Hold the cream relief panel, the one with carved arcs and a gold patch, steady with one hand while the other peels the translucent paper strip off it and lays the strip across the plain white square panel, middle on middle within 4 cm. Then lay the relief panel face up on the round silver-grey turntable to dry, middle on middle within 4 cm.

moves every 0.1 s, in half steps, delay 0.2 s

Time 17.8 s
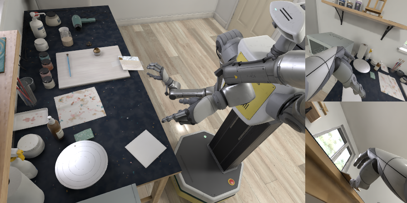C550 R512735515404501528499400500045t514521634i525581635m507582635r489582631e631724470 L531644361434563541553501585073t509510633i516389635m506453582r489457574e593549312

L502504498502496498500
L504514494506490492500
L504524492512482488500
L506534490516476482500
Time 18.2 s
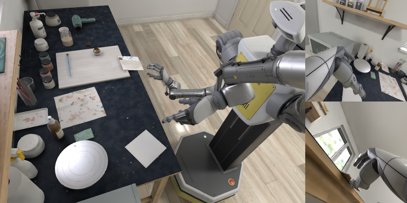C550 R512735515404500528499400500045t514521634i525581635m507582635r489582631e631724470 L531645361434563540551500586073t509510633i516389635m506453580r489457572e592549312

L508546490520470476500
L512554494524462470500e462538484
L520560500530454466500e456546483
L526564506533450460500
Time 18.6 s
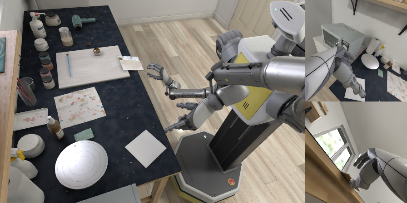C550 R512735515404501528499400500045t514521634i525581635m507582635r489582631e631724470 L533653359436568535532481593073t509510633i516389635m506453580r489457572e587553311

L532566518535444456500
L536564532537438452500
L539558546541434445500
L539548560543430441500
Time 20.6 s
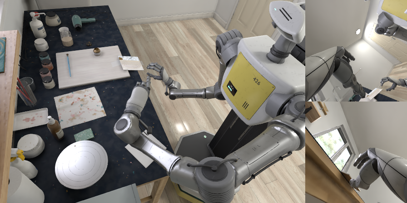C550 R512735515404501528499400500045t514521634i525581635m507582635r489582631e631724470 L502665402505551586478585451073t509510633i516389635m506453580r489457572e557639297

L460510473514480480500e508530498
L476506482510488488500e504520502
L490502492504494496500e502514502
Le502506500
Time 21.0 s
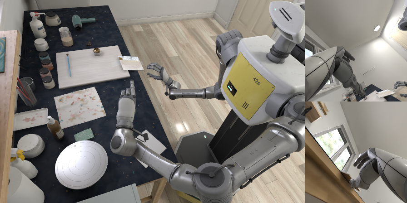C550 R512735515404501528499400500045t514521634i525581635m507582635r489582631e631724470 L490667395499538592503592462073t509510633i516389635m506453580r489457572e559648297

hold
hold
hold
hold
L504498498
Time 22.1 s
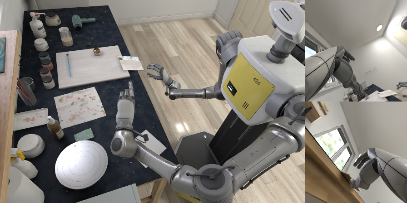C550 R512735515404501528499400500045t514521634i525581635m507582635r489582631e631724470 L490667395497538593504593463073t509510633i516389635m506453580r489457572e560649296

R482494500t501504500m500495500r500495500
R474494500t501504500i500495500m500495500r500495500
R470494502i500496500m500495500r500495500
R470494504t500503500i500495500m500495500r500495500
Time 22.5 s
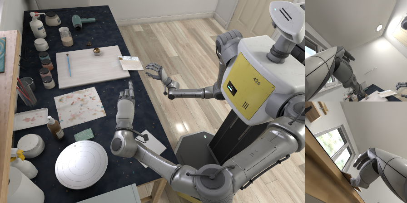C550 R509734515404500528500400500036t514524634i525577635m507576635r489577631e630725470 L490667395497538593504593463073t509510633i516389635m506453580r489457572e560649296

R470494506t500503500i500495500m500495500r500495500
R472498508t501503500i500495500m500495500r500495500
R474498508t501504500i500495500m500495500r500495500
R478498506i500495500m500495500r500495500
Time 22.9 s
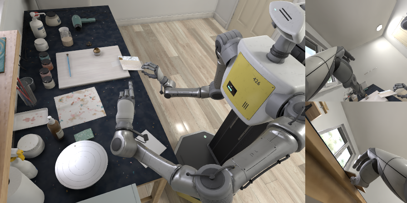C550 R502733516404500528500400500026t515528634i525570635m507570635r489570631e624726472 L490667395497538593504593463073t509510633i516389635m506453580r489457572e560649296

R486498504t501504500i500495500m500495500r500495500
R492498502t501504500i500495500m500495500r500495500
Ri500495500m500495500r500495500
Rt501504500i500495500m500495500r500495500
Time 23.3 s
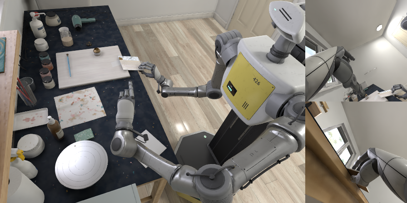C550 R498733517404500528500400500015t516532634i525564635m507563635r489564631e619727473 L489667395497538593504593463073t509510633i516389635m506453580r489457572e560649296

Ri500495500m500495500r500495500
Rt501504501i500499500m500495500r500495500
Rt501504500
Rt501505500m500499499
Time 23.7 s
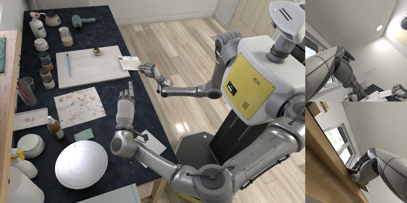C550 R498733517404500528500400500005t516537634i525560636m507557636r489558632e619727474 L490667395497538593504593463073t509510633i516389635m506453580r489457572e560649296

Rt500505499i499495499m500497499r500498500
Rt501512496i498490497m499494497r500496500
Rt502519493i498486495m499491496
Rt502522491i498486494
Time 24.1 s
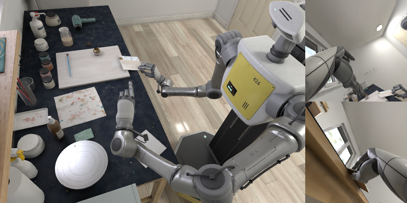C550 R498733517404500528500400500002t517539635i525560636m507557636r489554632e619727474 L490667395497538593504593463073t509510633i516389635m506453580r489457572e560649296

Rt502522491i497486494m500491496r500496498
Rt502522491r500495498
R500500500500502502500t502522491
R500498500502502504500t502522491r500496498
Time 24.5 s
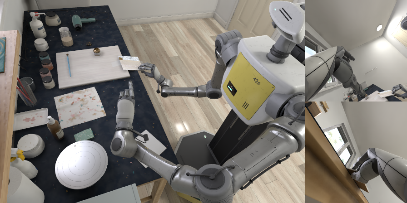C550 R498733517404500528500400500000t517540634i525558636m507556636r489552632e619727474 L490667395497538593504593463073t509510633i516389635m506453580r489457572e560649296

R502494498504502506500t502522491
R502492498508502512500t502522491
R500488500512502520500t502523491
R500484500516504524500t502522491
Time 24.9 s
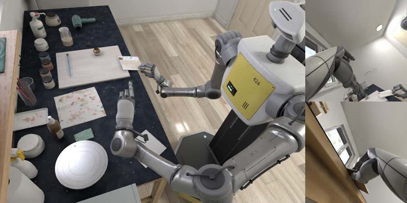C550 R498733517404496529503400497000t517540634i524557635m507555636r489551631e618727473 L490667395497538593504593463073t509510633i516389635m506453580r489457572e560649296

R500482500518506526500t501522492
R498480500516506526500t501522492
R498478500514504522500t501521491
R500478500512502516500t501521492m498491495
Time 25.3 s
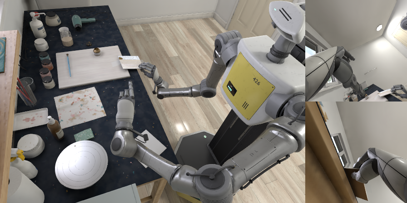C550 R498729517408476531520403485000t517541634i524558636m507555636r489551631e610728476 L489667395497538593504593463073t509510633i516389635m506453580r489457572e560649296

R500478500508502512500t501521492
R502482498t500520492
R502486498t500520492i499485494
Rt500520492
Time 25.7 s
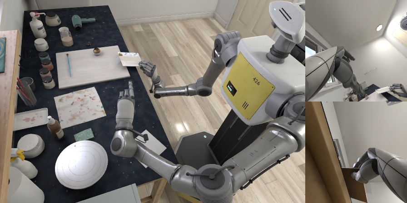C550 R497725517412464531530407478000t517541634i524559636m506555636r489551631e604727478 L490667395497538593504593463073t509510633i516389635m506453580r489457572e560649296

Rt500520492
Rt500521492i496487494
R502496500t500521492
Rt500521492
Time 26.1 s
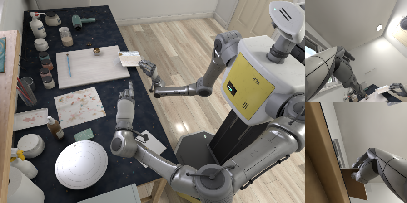C550 R497724517412464531530407478000t517541634i526557636m505555636r489553632e604728478 L490667395497538593504593463073t509510633i516389635m506453580r489457572e560649296

Rt500521492i498486494
Rt499521492
Rt499520492
Rt499521492
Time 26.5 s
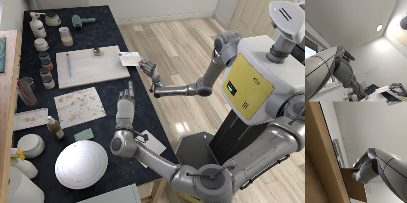C550 R497724517412464531530407478000t517541634i525558636m505554636r489552632e604728478 L490667395497538593504593463073t509510633i516389635m506453580r489457572e560649296

Rt499521492 Lt501497501i500502501
R502496498t499521492 Lt501493501i500505501
R502492498500498502500t499520492 Lt502490501i500508501
R502488500500496502500t499520492 Lt502490500i500509500
R502484500500496500500t499520492 Lt501496500i500504500
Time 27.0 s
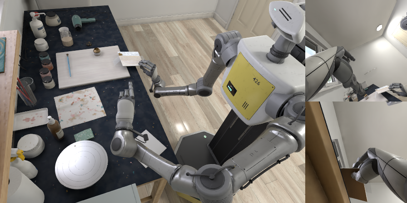C550 R497723517412464530530407478000t517541634i526558636m505555636r489552632e604728478 L490667395497538593504593463065t509505634i516393636m506453580r489457572e560649296

R504480498500494500500t498520492 Lt500493501i500508501m500500499r500500498
R504476494500492502500t498520492 Lt500501500i500499500m501500500r500500499
R502472488500488502500t498520492 Lt501498499i500502499m501500500
R500468484500484502500t498520492 L502498498t500500499m500500501r500500501
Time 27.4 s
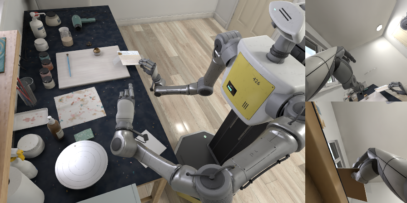C550 R498720517411464527531407480000t517541634i526558636m505554636r489552632e606727479 L490667395497538593504593463052t511496635i516403636m506453580r489457571e560649296

R500464480502482502500t498520492 Lt501498500m499500500
R500460476502480502500t498520492r500495498 Lt501486500i501513500m500500498r500500499
R500456470500476502500t498520492 L504496498t500499500i500501500m500500499r501500500
R500454466500472502500t498520492e514490534 Lr500500501
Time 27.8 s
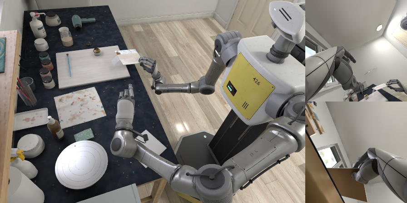C550 R497714513408463516534407483000t517541634i526558636m505554636r489552632e608727482 L489667395497538593504593463050t511495634i516404635m507453580r489457571e560649296

R499454458500470502500t497520492e512486540 Lm500500501r500500501
R497456454500468502500t497520492
R497454452500468502500t497520492
R497454448502466500500t497520493
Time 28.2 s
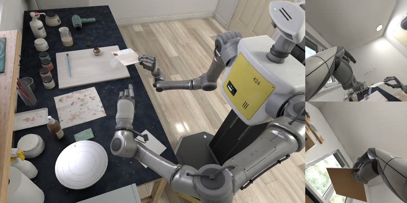C550 R496704504407463497537408491000t517541634i526558636m505554636r488552632e612725488 L490667395497538593504593463049t511494634i517404635m507453580r489457572e560649296

R499454446502466500500t497520493
R501456446500466502500t497520493r501495497
R503454444500466502500t497520492
R503454444500466502500t497520492
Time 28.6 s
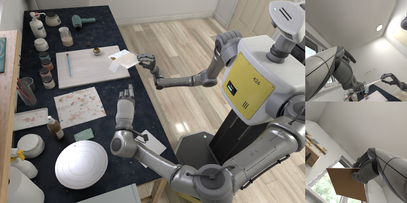C550 R495695492411463474538408500000t517541634i526558636m505554636r488552632e612722494 L489667395497538593504593463049t511494634i517404635m507453580r489457572e560649296

R505454446500466500500t497520492i496486494
R505454446502466500500t496520493r500496498
R507454446502468502500t496520493i497485494
R509454446500468502500t496520493
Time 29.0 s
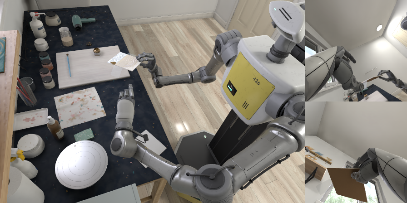C550 R496686479420463453536407510000t517541634i524558636m505554636r489551631e610720500 L489667395497538593504593463049t511494634i517404635m507453580r489457572e560649296

R509456448500470500500t496519492
R511460452500472500500t496520492
R511464456500474502500t496520492
R509466460500476502500t496520493
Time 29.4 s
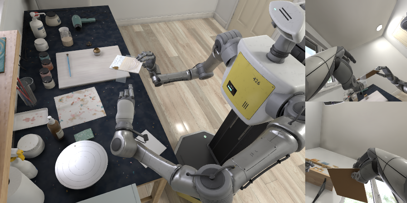C550 R498677467433463436533407518000t517541634i525558636m505554636r489551631e606718506 L489667395497538593504593463049t511494634i517404635m507453580r489457572e560649296

R508470466500480500500t495520493
R508474470500482500500t495520493
R506478476500486502500t495520493
R506482482500490502500t495520492
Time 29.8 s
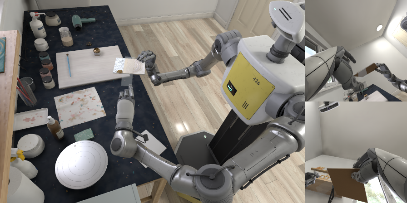C550 R500670459445463425530407523000t517540634i525558636m505554636r489551631e601716509 L489667395497538593504593463049t511494634i517404635m507453580r489457572e560649296

R506488486500492500500t495520492
R504490490500494500500t495520492
Rt495520492
Rt495520493
